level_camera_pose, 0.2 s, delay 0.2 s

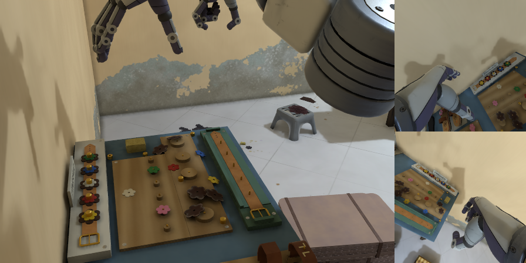R 46 263 1010, 3 100 -6, -97 1 -24, 32, tips 16 13 112, 16 77 108, 6 44 74, -10 40 66, -22 39 60. L -93 191 625, 0 100 0, 99 0 14, 96, tips 15 12 123, 21 -106 124, 4 -106 125, -13 -107 122, -28 -104 102. Base. Camera 546, -1 48 88, 100 1 0
R512566503503600494403501476032t500500500i500500500m500500500r500500500l500500500 L477548406500600500599500514096t500500500i500500500m500500500r500500500l500500500 B500500500

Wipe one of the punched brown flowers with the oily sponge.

R502588497506599486407501463030t500503496i500499499r500500499
